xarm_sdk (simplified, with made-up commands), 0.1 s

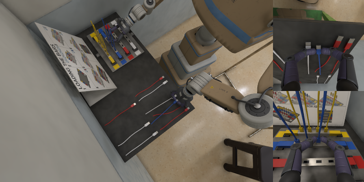R 554 -232 55, 90 13 -41, 14 -99 1, 7, tips 0 -11 145, 0 12 146. L 349 278 2, 23 6 -97, -28 96 -1, 11, tips 0 14 130, 0 -14 129. Base. Camera 629 321 860, -11 -22 -97, -91 42 0
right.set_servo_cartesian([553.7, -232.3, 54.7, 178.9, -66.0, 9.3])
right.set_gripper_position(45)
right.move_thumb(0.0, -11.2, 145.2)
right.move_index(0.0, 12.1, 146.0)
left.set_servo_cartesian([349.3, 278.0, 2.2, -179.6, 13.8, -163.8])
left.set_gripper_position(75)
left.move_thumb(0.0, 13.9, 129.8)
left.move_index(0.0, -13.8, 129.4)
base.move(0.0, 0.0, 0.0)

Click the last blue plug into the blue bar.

right.set_servo_cartesian([553.5, -232.1, 48.4, 178.9, -65.7, 9.3])
right.set_gripper_position(0)
right.move_thumb(0.0, 12.9, 132.2)
right.move_index(0.0, -24.8, 122.0)
left.set_servo_cartesian([348.0, 279.2, -0.1, -179.9, 13.7, -163.8])
left.set_gripper_position(43)
left.move_thumb(0.0, 10.9, 129.7)
left.move_index(0.0, -10.8, 130.4)
base.move(0.0, -0.1, 0.0)
